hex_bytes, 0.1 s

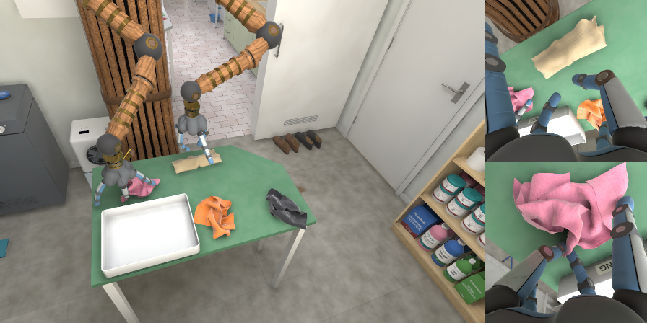R -420 985 745, 0 100 0, 52 0 -85, 0, tips 0 -8 181, 123 0 175, 0 11 181, -115 0 177. L -147 860 944, 0 100 0, 77 0 64, 40, tips 0 30 179, 146 0 158, 0 -30 179, -140 0 163. Base. Camera 1860, 7 70 71, 100 -9 0

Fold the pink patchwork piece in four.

7FF7FB7BD800800800FFF800800800800800800800800800800800800800800800800800800CB7800800800800800800800800800800800800800800800
